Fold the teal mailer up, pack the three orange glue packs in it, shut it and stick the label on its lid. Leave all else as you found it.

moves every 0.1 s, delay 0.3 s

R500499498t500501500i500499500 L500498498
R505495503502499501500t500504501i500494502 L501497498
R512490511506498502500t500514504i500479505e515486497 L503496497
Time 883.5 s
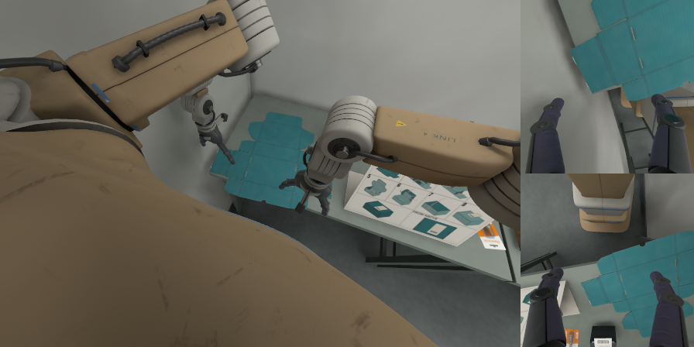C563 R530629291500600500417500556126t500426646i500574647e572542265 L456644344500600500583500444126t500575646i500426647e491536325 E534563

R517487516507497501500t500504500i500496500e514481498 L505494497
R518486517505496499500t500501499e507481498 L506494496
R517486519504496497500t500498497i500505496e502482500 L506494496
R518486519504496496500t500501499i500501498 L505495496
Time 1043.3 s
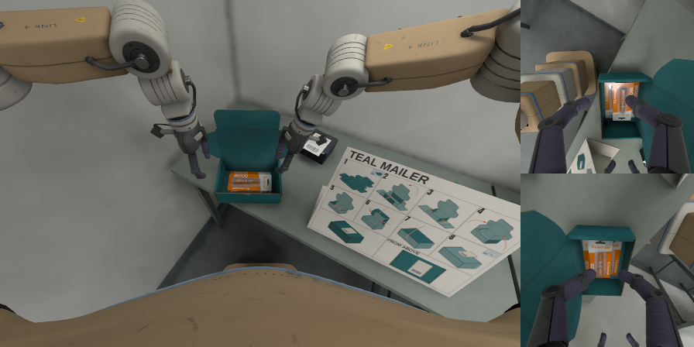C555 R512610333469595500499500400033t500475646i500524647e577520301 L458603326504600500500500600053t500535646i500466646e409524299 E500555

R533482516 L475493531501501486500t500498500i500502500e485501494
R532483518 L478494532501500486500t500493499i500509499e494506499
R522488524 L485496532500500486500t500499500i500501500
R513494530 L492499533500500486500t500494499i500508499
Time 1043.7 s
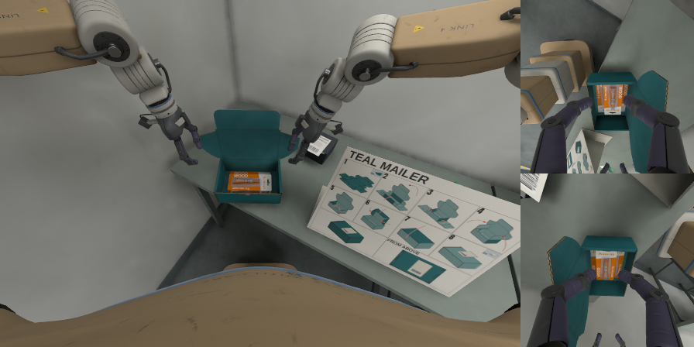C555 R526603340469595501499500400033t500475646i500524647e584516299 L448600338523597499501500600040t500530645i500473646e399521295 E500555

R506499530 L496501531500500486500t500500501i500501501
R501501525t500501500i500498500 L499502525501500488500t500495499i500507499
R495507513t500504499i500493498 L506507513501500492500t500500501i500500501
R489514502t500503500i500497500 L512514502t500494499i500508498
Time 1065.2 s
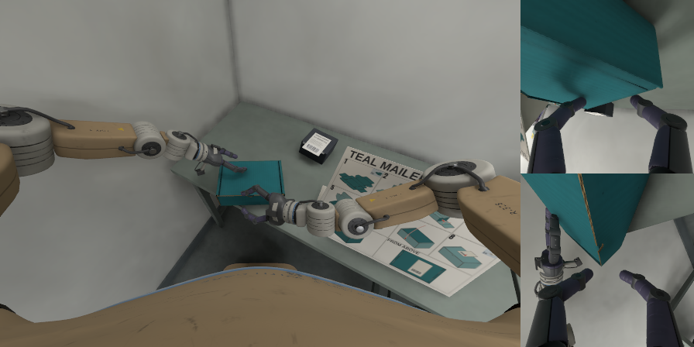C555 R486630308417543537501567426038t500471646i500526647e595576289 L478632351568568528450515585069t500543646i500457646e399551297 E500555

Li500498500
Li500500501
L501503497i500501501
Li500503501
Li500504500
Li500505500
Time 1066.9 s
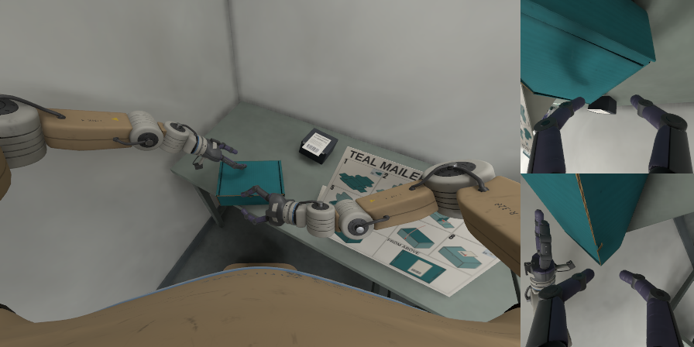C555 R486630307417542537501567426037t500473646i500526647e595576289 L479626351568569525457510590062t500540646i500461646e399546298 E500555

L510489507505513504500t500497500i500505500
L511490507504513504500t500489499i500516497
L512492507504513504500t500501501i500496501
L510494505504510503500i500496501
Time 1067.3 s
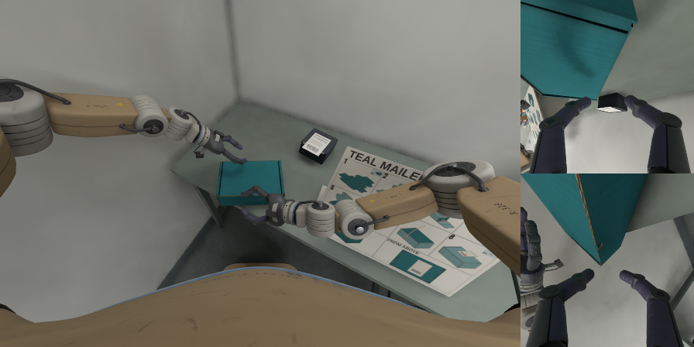C555 R486630307417543537501567426037t500473646i500526647e594576289 L482621354568572517474502597039t500530645i500474645e406542300 E500555

L506496502502505502500t500503501
hold
R500499499
hold
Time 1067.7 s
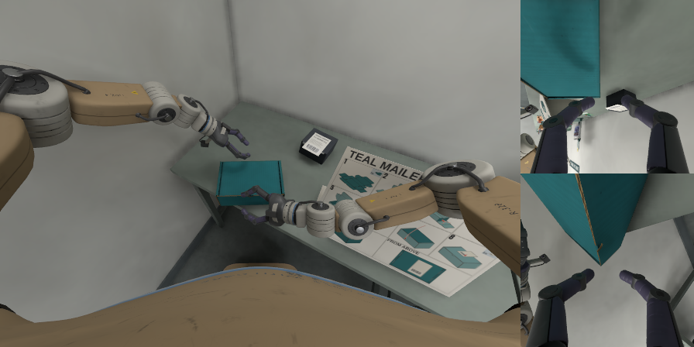C555 R486630307417542537501567426037t500473646i500526647e594576289 L486619357566574510488497599042t500530646i500472646e414540302 E500555

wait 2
B498506496
B493517487
B488530478
B484541470
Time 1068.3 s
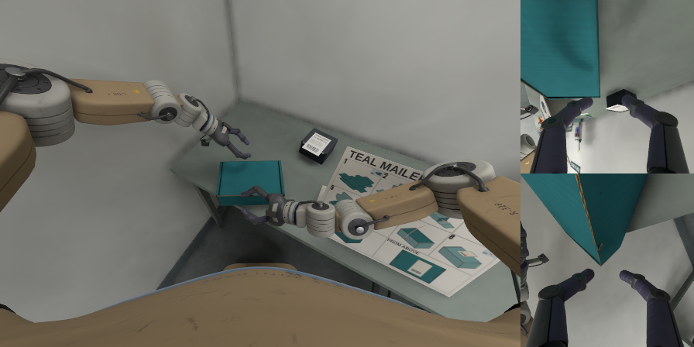C555 R486630307417542537501567426037t500473646i500526647e594576289 L486619357566574510488497599043t500530646i500471646e413540303 E500555

B482548466
B480552463
B481550464
B483545467
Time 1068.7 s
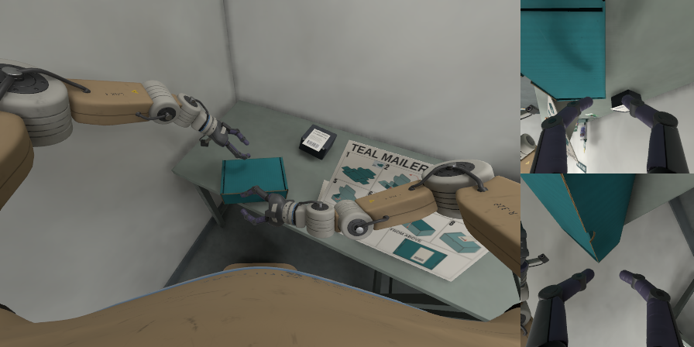C555 R486630307417542537501567426037t500473646i500526647e592576287 L485619356566574510488497599043t500530646i500471646e411540302 E500555

B486535475
B491523484
hold
hold
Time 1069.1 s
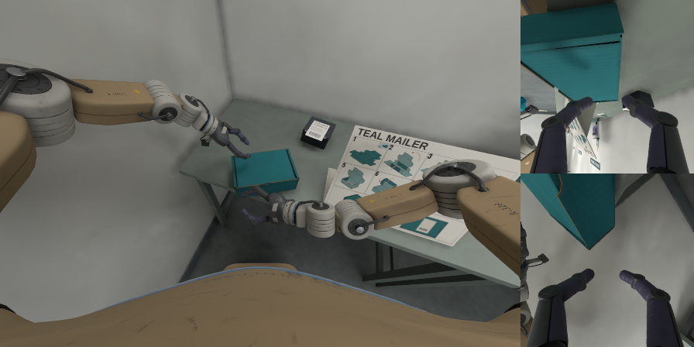C555 R487630308418543537501567426037t500473646i500526647e594576288 L486619357566574510488497599043t500530646i500471646e414540303 E500555

hold
hold
hold
hold
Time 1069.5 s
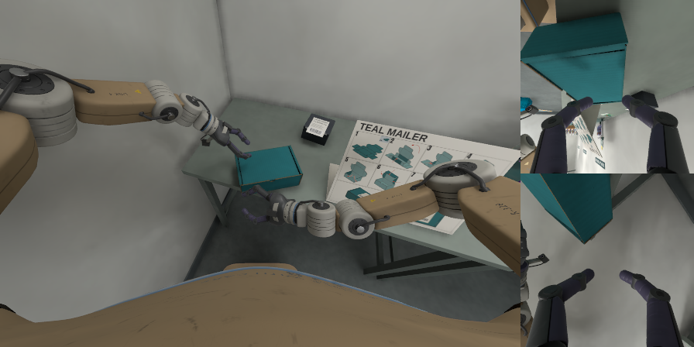C555 R487630308417542537501567426037t500473646i500526647e595575289 L486619357566574510488497599043t500530646i500471646e415540303 E500555

hold
hold
hold
hold
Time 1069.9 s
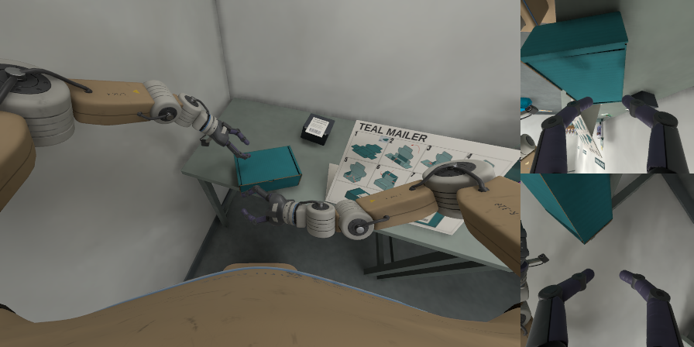C555 R486630307417542537501567426037t500473646i500526647e595576289 L486619357566574510488497599043t500530646i500471646e414540303 E500555

R501497498500501501500
R504490496497504506500
R508482495494507511500i500499500 Lt500499500i500501500
R510477494493509514500t500501500i500500499
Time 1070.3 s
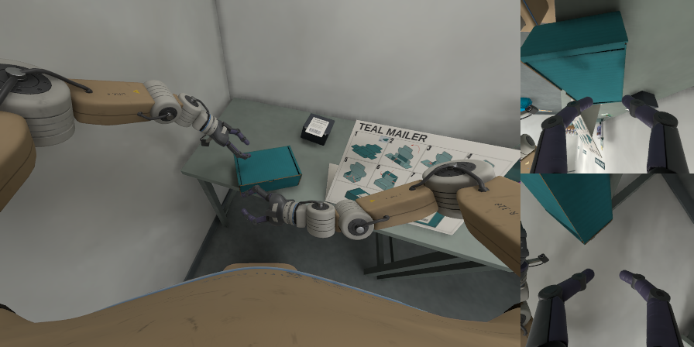C555 R486630307417542537500567426037t500473646i500526647e595576289 L486619357566574510488497599043t500530646i500471646e414540303 E500555

R511475494493510515500i500500499
R510475494493510516500i500501500 Lt500496499i500506499
R510477494493509515500i500500501 Lt500499500i500501500
R511477496493510515500t500503499i500495499 Lt500496499i500505499
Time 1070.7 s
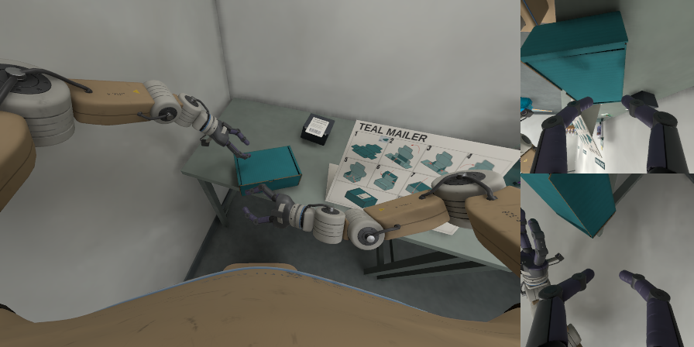C555 R490621306416531544480558421036t500473646i500526646e601579283 L486619357566574510488497599041t500529646i500471646e414540303 E500555

R513478500493510515500t500499500i500500501 Lt500500501i500500501
R515481505493510516500t500500501e508505489 Li500499501
R516484509493509516500i500500501
R516488513493510516500i500500499 Li500499500
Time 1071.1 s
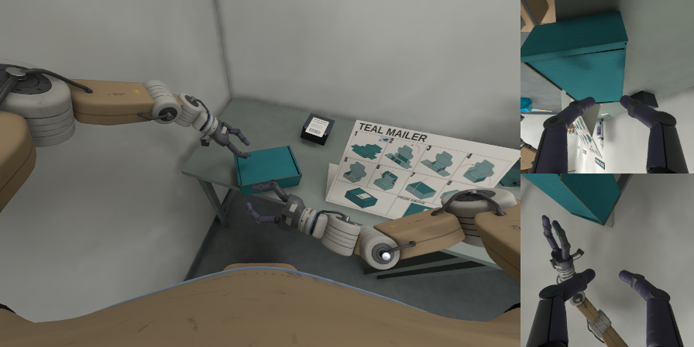C555 R495612305417519553458542420032t500475645i500524646e605584276 L486619357566574510488497599034t500526646i500475646e414540303 E500555

R516492515493510515500i500500499 Lt500499500
R515496517493509514500
R514497519493509515500t500501499i500500501 Li500501500
R514498520493510515500
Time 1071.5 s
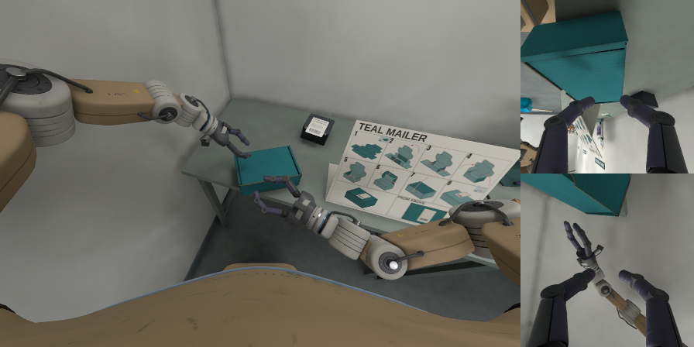C555 R502607311422507562441523423034t500474646i500525646e608585272 L486619357566574510488497599037t500527646i500474647e414540303 E500555

R514498520492510515500t500501500i500499500 Lt500498500
R514499519492510515500 Lt500499500i500501500
R513499519493510515500i500498499 Lt500498500i500502500
R513499519493510514500i500499500 L499499499t500500499i500501500
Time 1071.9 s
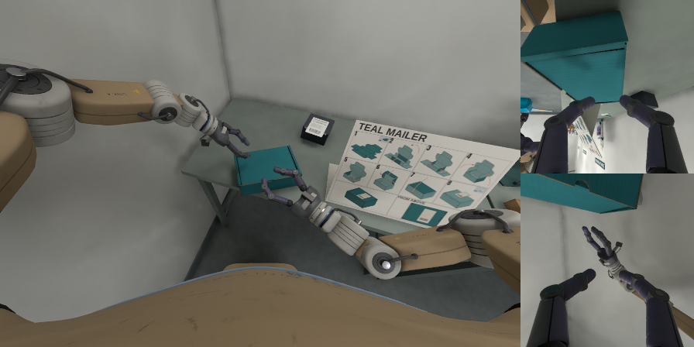C555 R508606320430499572428501430034t500475646i500525647e607588269 L486619357566574510488497599035t500526646i500474647e414540303 E500555

R514499519492510514500i500500501e492506500 Lt500499500i500501500
R514498520492510515500i500501501
R514497521493510515500i500501500 Lt500499500i500501500
R514498520493510514500i500500499
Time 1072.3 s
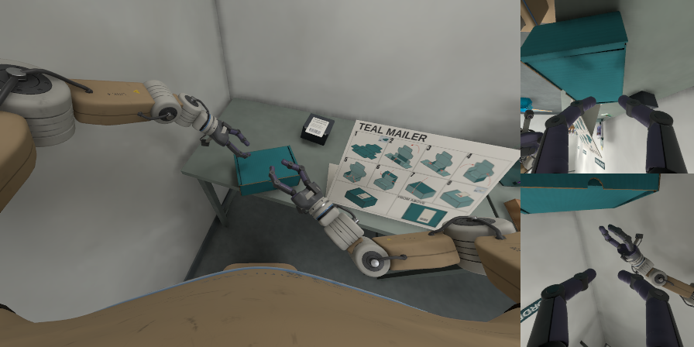C555 R514606328442494581422478442032t500475646i500524647e605591267 L486619357566574510488497599033t500525646i500476647e414540303 E500555

R514498519493510514500 Lt500499500
R514498519492510515500 Li500501500
R514498520492510515500t500502500i500499500
R514498520492510515500t500501500 Lt500496499i500506499
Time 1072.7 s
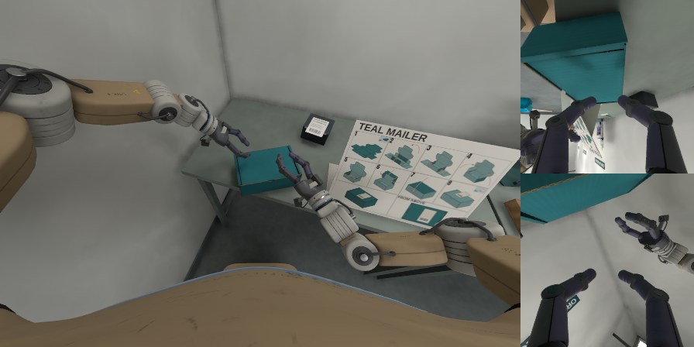C555 R520606337455492589422456456032t500475646i500524646e601594267 L486619357566574510488497599031t500524646i500476647e414540303 E500555

R513498519492510515500 Lt500499500i500501500
R513497519493510514500 Lt500496499i500505499
R514497519493510514500t500501500i500499500e490500507 Lt500499500i500501500
R513497519492510514500 Lt500501500i500499500
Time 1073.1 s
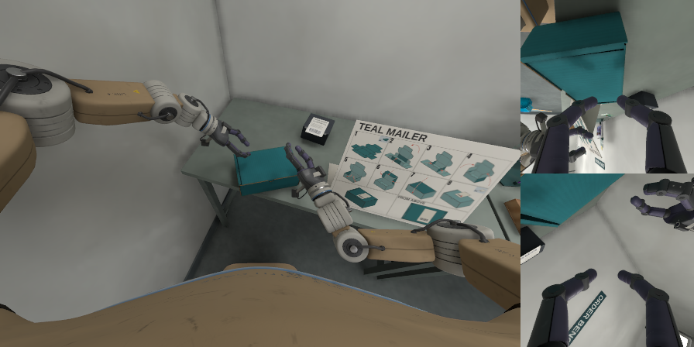C555 R527605346469494595429435473031t500476646i500523646e598596267 L486619357566574510488497599025t500521646i500479646e414540303 E500555

R514498521492510515500 Lt500500501i500500501
R514499520492510515500 Lt500501501i500499501
R514500520493510515500 Lt500499500i500501500
R513502519493509514500 Li500501500
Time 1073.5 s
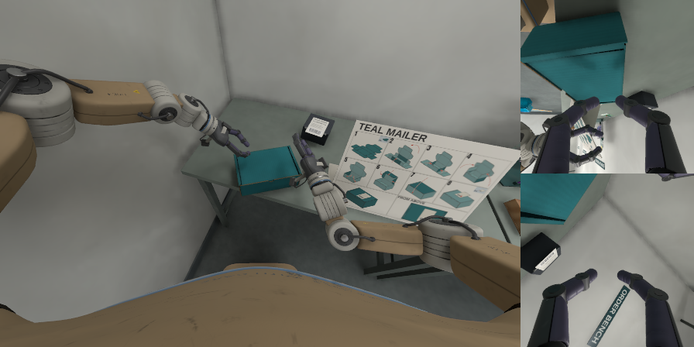C555 R533605355484500599441420490029t500477646i500523646e594597269 L486619357566574510488497599025t500521646i500480646e414540303 E500555

R513504518492509514500
R513506519492510515500
R512508518492510515500t500501500 Lt500499500i500501500
R512511518492510515500
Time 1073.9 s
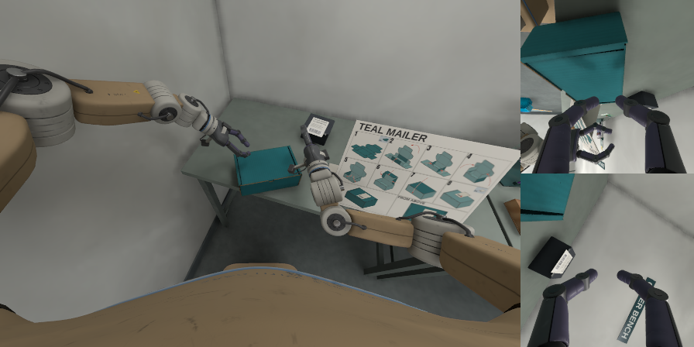C555 R539607364496508600459409506029t500477646i500522646e590597271 L486619357566574510488497599023t500520646i500480647e414540303 E500555

R512512517492509515500e491498507 Li500502500
R511513515493509514500e491498507 Li500501500
R511513514493509514500 Lt500499500i500501500
R510515515492510515500i500499501
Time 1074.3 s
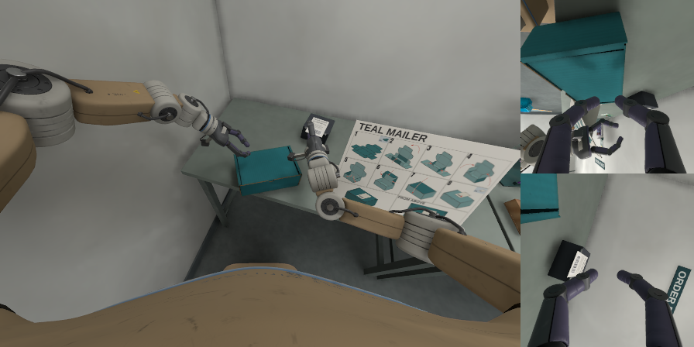C555 R544612372507520598481404521028t500478646i500522646e586597273 L486619357566574510488497599021t500519646i500481647e414540303 E500555

R510515515492510515500 Li500501500
R511515515492510515500i500499500 Lt500499500
R510513513493508514500
R506508508495505509500
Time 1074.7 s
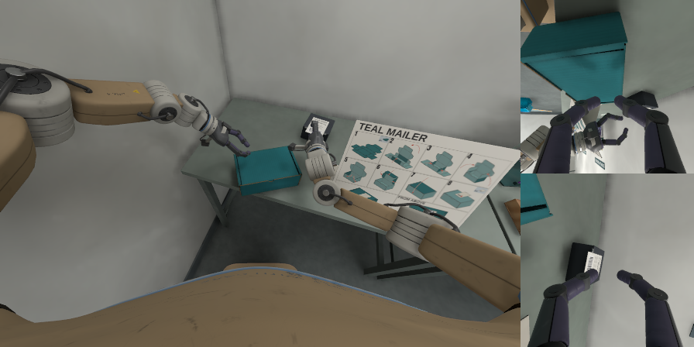C555 R549619379515532593505405532027t500478646i500522647e581597275 L486619357566574510488497599019t500518646i500482647e414540302 E500555

hold
hold
hold
hold
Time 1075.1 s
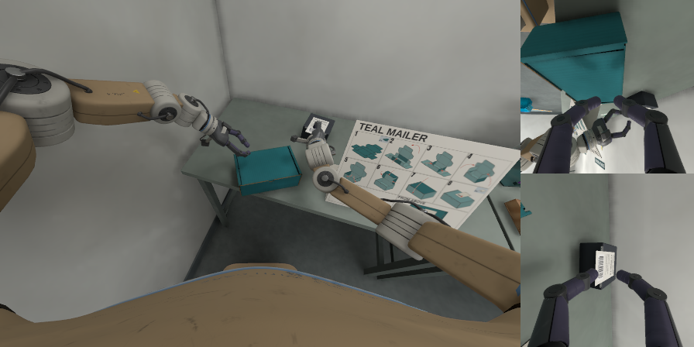C555 R551623382518541589520409537027t500478646i500521646e577597276 L486619357566574510488497599018t500518646i500483647e414540302 E500555

R504513503t500501500i500499500
R507526509
R510526514t500505498i500493498
R511517517t500502500i500498500
R511509516t500505499i500494499
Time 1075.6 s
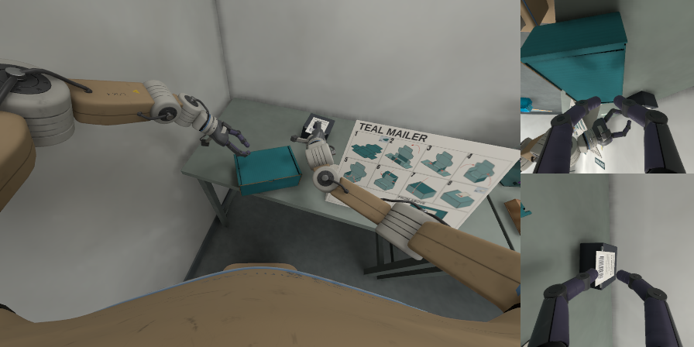C555 R552627384518541590520409537026t500479646i500521646e576597276 L486619357566574510488497599018t500518646i500483647e414540303 E500555

R508504513t500498501i500502501
R505500507t500499501i500501501
hold
hold
